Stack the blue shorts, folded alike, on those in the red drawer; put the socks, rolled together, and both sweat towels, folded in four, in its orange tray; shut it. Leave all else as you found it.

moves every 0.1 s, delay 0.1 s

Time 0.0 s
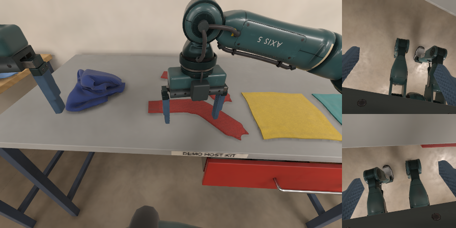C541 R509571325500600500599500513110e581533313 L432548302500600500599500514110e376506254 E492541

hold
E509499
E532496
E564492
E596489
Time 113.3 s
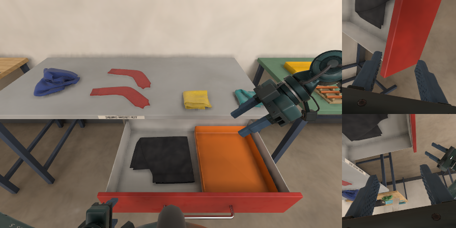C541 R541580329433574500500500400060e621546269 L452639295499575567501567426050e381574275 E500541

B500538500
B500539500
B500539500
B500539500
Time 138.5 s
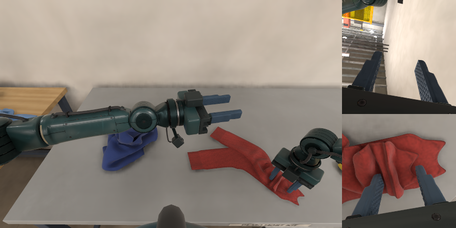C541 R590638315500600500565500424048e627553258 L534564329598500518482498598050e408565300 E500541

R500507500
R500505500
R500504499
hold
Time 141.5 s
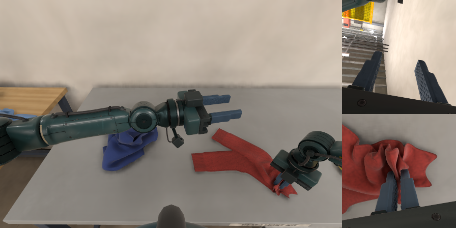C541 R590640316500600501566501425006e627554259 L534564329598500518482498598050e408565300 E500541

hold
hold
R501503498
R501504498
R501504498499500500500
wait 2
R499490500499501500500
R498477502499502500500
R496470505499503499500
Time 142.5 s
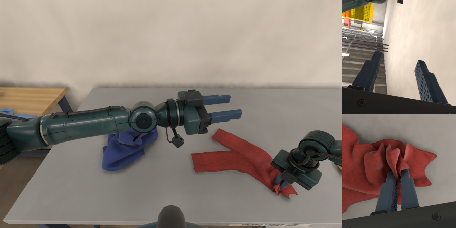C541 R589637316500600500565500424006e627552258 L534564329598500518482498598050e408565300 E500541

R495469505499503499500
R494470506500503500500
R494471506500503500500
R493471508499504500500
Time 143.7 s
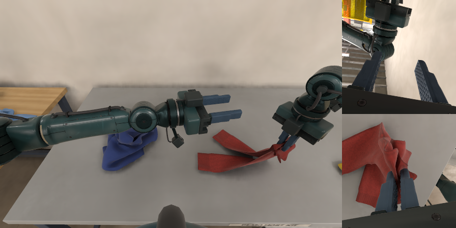C541 R579598327500600499547499412006e623546268 L534564329598500518482498598050e408564300 E500541

R488473508500506500500
R487473506499506500500
R486474504500506500500
R485474504500507500500
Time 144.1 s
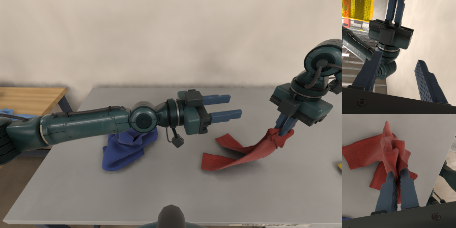C541 R573586330500600499540499408006e620542275 L534564329598500518482498598050e408565300 E500541

R484474503500507500500
R483475503500507500500
R482475503500507500500
R481475503500506500500e488484514
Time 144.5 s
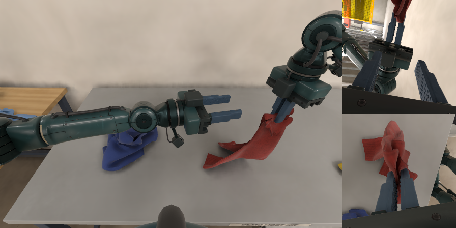C541 R566574331500600499530499405006e616539281 L534564329598500518482498598050e408565300 E500541

R481475502500506500500e489477511
R481476502500507500500e488474510
R481478501500507500500e488480510
R488486500e492488506
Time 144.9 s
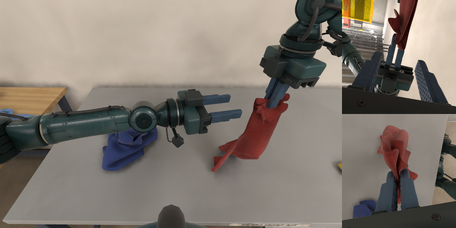C541 R557563332500600499520499402006e610529286 L534564329598500518482498598050e408565300 E500541

Re497496502
R500500500
hold
hold
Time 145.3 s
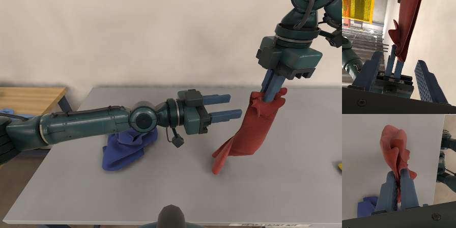C541 R555561332500600499518499402006e610528286 L534564329598500518482498598050e408564300 E500541

hold
hold
hold
hold
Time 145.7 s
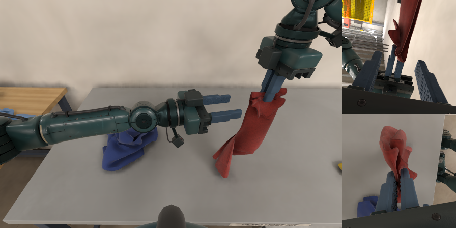C541 R555561332500600499518499402006e610528286 L534564329598500518482498598050e408564300 E500541

hold
hold
hold
hold
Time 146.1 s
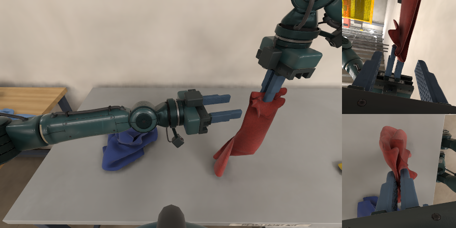C541 R555561332500600499518499402006e610528286 L534564329598500518482498598050e408564300 E500541

hold
hold
hold
hold
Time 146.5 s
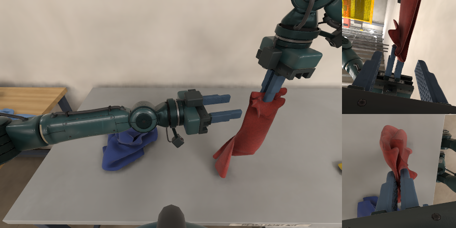C541 R555561332500600499518499402006e610528286 L534564329598500518482498598050e408564300 E500541

hold
hold
hold
hold
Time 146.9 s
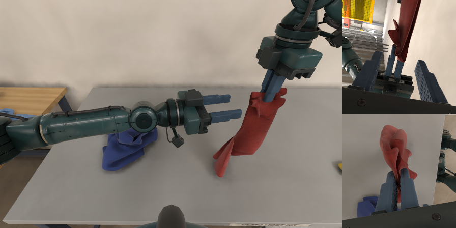C541 R555561332500600499518499402006e610528286 L534564329598500518482498598050e408564300 E500541

hold
hold
hold
hold
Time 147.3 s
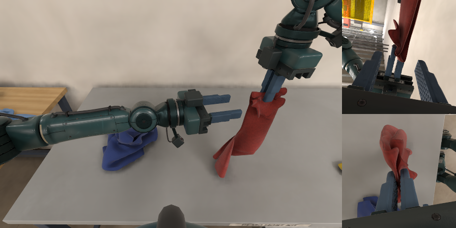C541 R555561332500600499518499402006e610528286 L534564329598500518482498598050e408564300 E500541

hold
R492500499e497494502 L500500500500500500514
R484499497e493488504
R480499496e491490506
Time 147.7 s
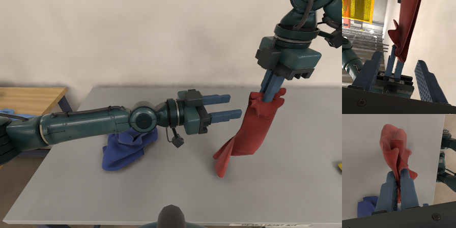C541 R553561332500600499518499402006e608525287 L534564329598500518482498598055e408565300 E500541

R480499496
R481499497
R482499497
R481499496
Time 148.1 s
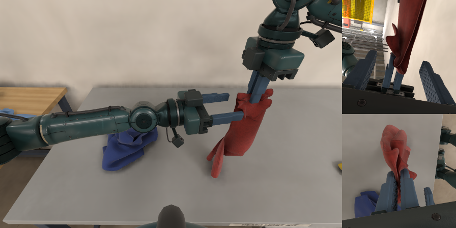C541 R543560330500600499518499402006e604523291 L534564329598500518482498598064e408564300 E500541

R481499496
R481499496
R481499496501501501500
R481499496
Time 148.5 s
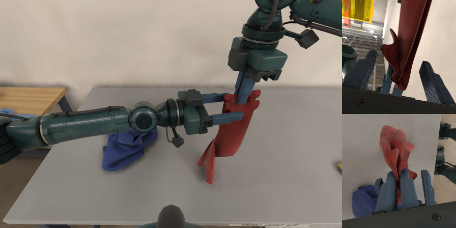C541 R535560328500600499518500402006e599522294 L534564329598500518482498598064e408564300 E500541

R483499497
R490499499
hold
R500500500500500500500
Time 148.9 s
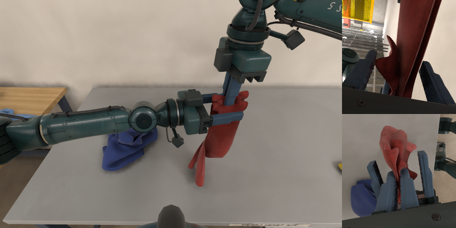C541 R530560327500600500518500402006e596521296 L534564329598500518482498598064e408564300 E500541

hold
hold
hold
hold
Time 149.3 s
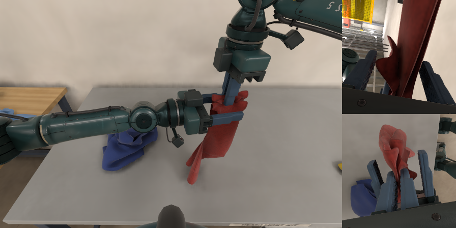C541 R530560327500600500518500402006e596521296 L534564329598500518482498598064e408564300 E500541

L500500500500500500460
L500500500500500500460
L500500500500500500460
hold
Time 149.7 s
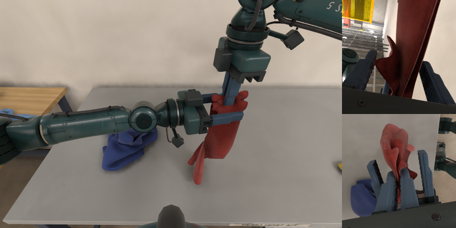C541 R530560327500600500518500402006e596521296 L534564329598500518482498598064e408564300 E500541

hold
hold
L500500500500500500460
L500500500500500500460
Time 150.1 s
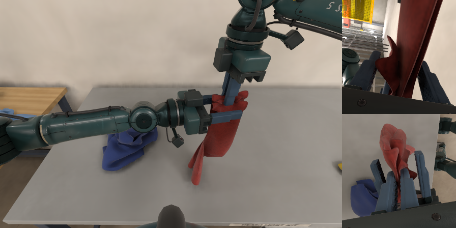C541 R530560327500600500518500402006e596521296 L534564329598500518482498598045e408564300 E500541

L500500500500500500460
hold
hold
hold
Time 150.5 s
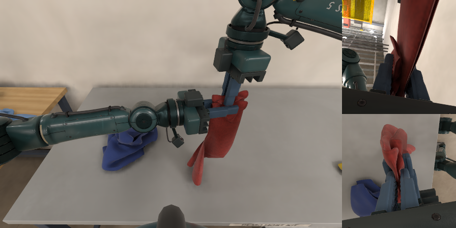C541 R530560327500600500518500402006e596521296 L534564329598500518482498598009e408564300 E500541

hold
hold
hold
hold
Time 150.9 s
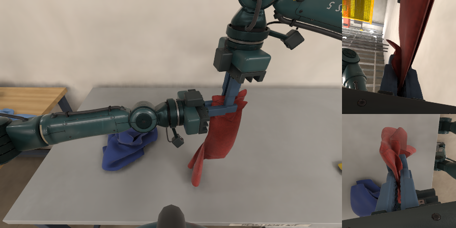C541 R530560327500600500518500402006e596521296 L534564329598500518482498598006e408564300 E500541

hold
hold
hold
hold
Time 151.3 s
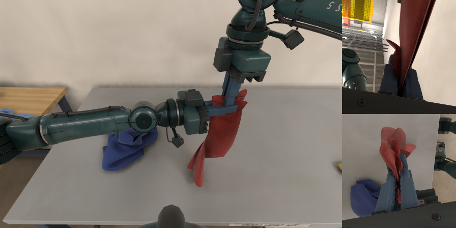C541 R530560327500600500518500402006e596521296 L534564329598500518482498598006e408564300 E500541

hold
hold
L500500499e500493502
L501500498e500491503
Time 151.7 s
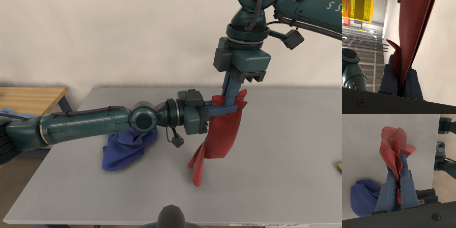C541 R530560327500600500518500402006e596522296 L534564329598500518482498598006e408563301 E500541

Le499496501
hold
L500500499
hold
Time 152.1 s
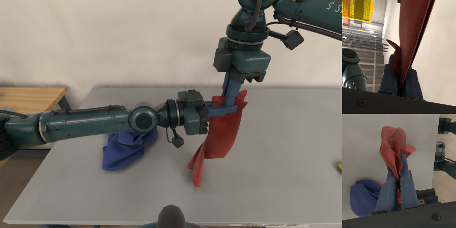C541 R530560327500600500518500402006e596522296 L534564329598500518482498598006e408562301 E500541

R500500501500500500534
hold
R500499500
R500496500
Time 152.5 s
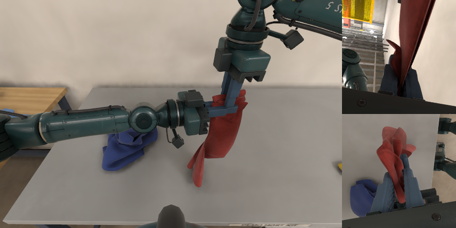C541 R530560327500600500518500402024e596521296 L534564329598500518482498598006e408563301 E500541

R500491500
R502481500e499487496
R505472501e499477492
R508474501e501480491
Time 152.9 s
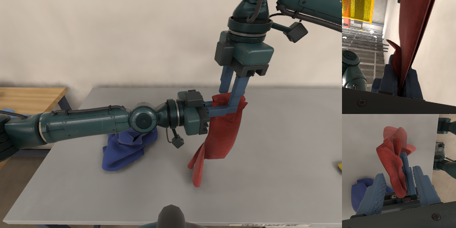C541 R530554327500600500518500402040e595516294 L534564329598500518482498598006e408563301 E500541

R510483502
R517492504e508495492
R524496505e513494487
R532498506e517499485
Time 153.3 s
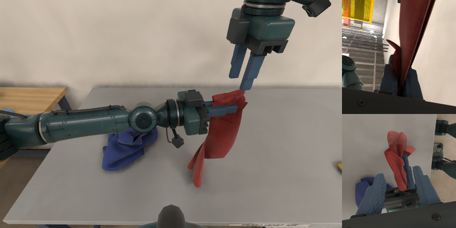C541 R537547329500600500518500402040e599512290 L534564329598500518482498598006e408563301 E500541

R539498508e520505485
R546499511e521507484
R549500511501500499500e520506483
R534500507e513502487
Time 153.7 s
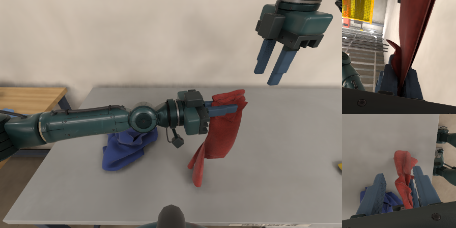C541 R555546333499600500518500402040e608515283 L534564329598500518482498598006e408562301 E500541

R513500502
hold
hold
hold
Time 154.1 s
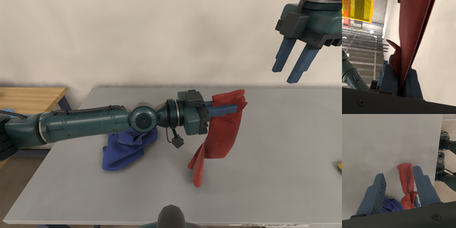C541 R561546334500600500518500402040e609515282 L534564329598500518482498598006e408563301 E500541

hold
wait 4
L500500500501500500500
L500500499502500500500e500495501
Le501498501
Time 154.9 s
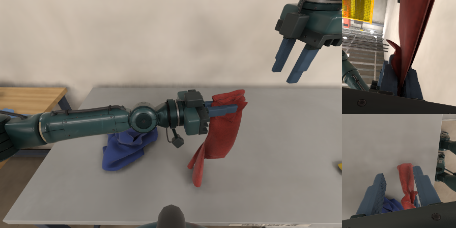C541 R561546334500600501518501402040e609515282 L534564329598500518482497598006e408562301 E500541

L501499499502500500500e501510499
L500499500503500501500e501510498
L500500500505500501500
L500500499507500501500
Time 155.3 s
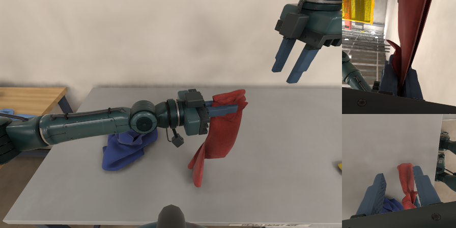C541 R561546334500600501518500402040e609515282 L534564329598500518482492598006e408564300 E500541

L500500499509500501500
L500500499513500502500
L500500499518500503500
L500499499523500503500
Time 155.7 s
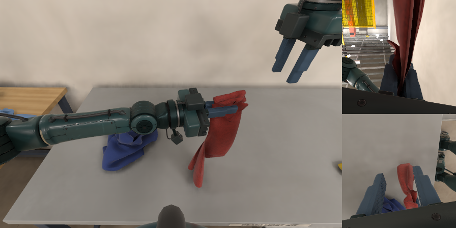C541 R561546334500600501518500402040e609515282 L534564328598500518482472594006e408564300 E500541

L500499500527499503500
L500500500532499504500
L500500499538499505500
L500500500543499507500
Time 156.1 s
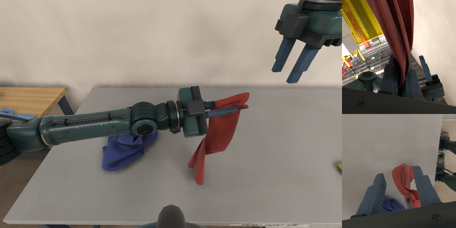C541 R561546334500600501518501402040e609515282 L534564328598497518485430569006e408565300 E500541

L500500500546499507500e500501499
L500500500548499507500
L500500499550499508500
L501500500550499509500
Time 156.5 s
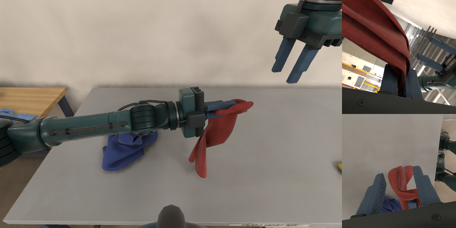C541 R561546334500600501518501402040e609515282 L534564328598497517496400505006e408565300 E500541

L500500500548499508500
L500500500545499508500
L500501500541499508500
L500500500537499507500
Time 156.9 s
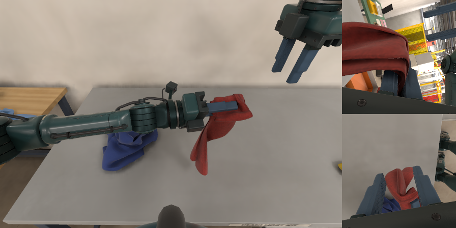C541 R561547334500600501518500402040e609515282 L534564328599499517509421440006e408563300 E500541

L500500500532499506500
L500500500525499504500
L500501500519499503500
L500500500515499503500
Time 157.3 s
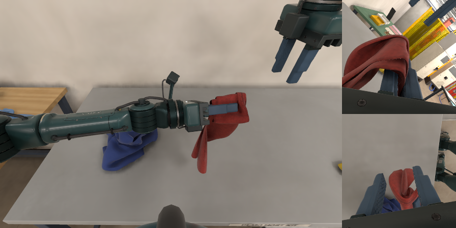C541 R561546334500600501518500402040e609515282 L534564328598499518515452414006e408563300 E500541

L500500501511500503500
L500500501508500502500
L500500501506499501500
L500500500504499501500
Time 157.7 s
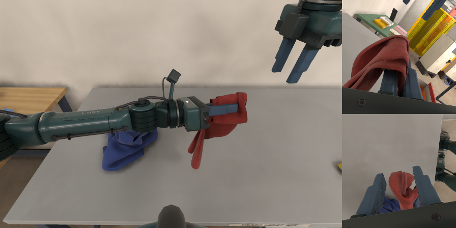C541 R561546334500600501518500402040e609515282 L534564329598500518517464408006e408562301 E500541

L500500499503500501500
L500500500503500500500
L499500500502500500500
hold
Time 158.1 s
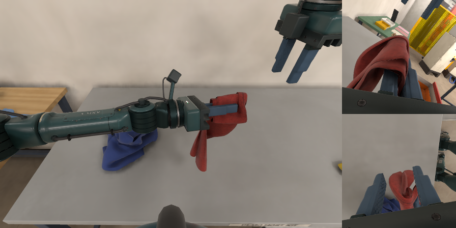C541 R561546334500600501518500402040e609515282 L534564329598500518518468407006e408563301 E500541

L500499500
hold
hold
hold
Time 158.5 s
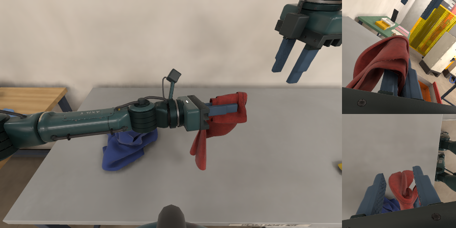C541 R561546334500600501518500402040e609515282 L534564329598501518518468407006e408562301 E500541

hold
hold
hold
hold
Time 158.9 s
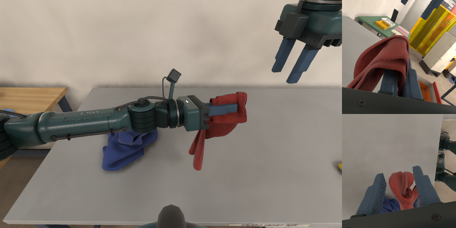C541 R561546334500600501518500402040e609515282 L534564329598501518518468407006e408562301 E500541

hold
hold
hold
hold
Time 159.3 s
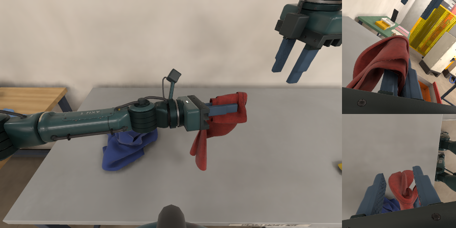C541 R561546334500600501518500402040e609515282 L534564329598501518518468407006e408562301 E500541

hold
hold
hold
hold
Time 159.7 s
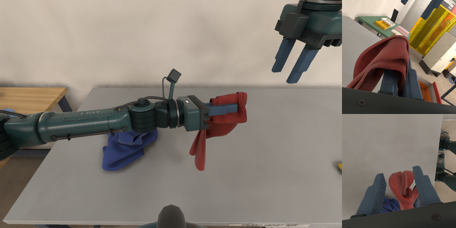C541 R561546334500600501518500402040e609515282 L534564329598501518518468407006e408562301 E500541

hold
hold
hold
hold
hold
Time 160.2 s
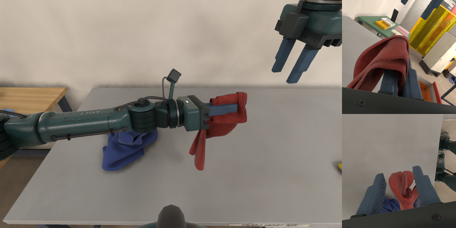C541 R561546334500600501518500402040e609515282 L534564329598501518518468407006e408562301 E500541

hold
hold
hold
hold
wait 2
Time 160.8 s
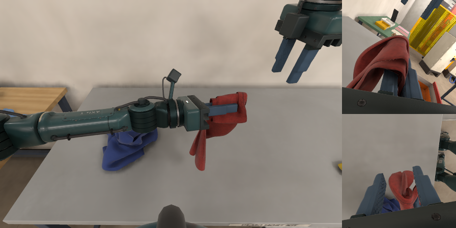C541 R561546334500600501518500402040e609515282 L534564329598501518518468407006e408562301 E500541

hold
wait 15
L500501500508500502500
L501501499515501503500
L501500499518501504500
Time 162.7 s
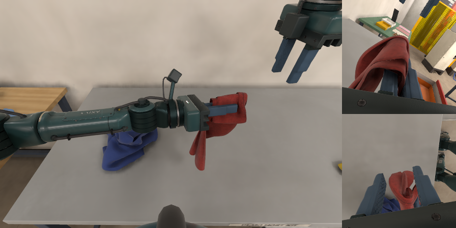C541 R561546334500600501518500402040e609515282 L534564329598501518518479404006e408562301 E500541

L501500500518501504500
L500500500518501504500
L500501499517500504500
L501501499517500503500
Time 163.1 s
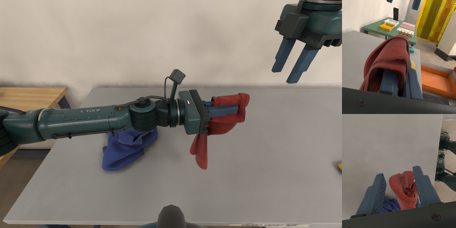C541 R561546334500600501518500402040e609515282 L534564328598503517517506402006e408560302 E500541

L501500500517501503500
L500500500517501504500
L500500499518501504500
L500500499518501504500
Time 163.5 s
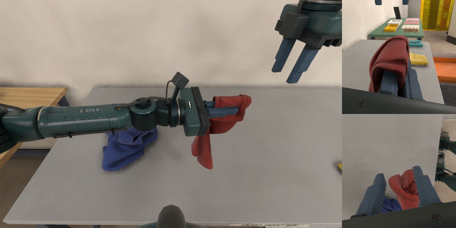C541 R561546334500600501518500402040e609515282 L534564328599504517514533407006e408558302 E500541

L501501500517501504500
L501501500517501503500
L500500500518501503500
L500500500517501504500
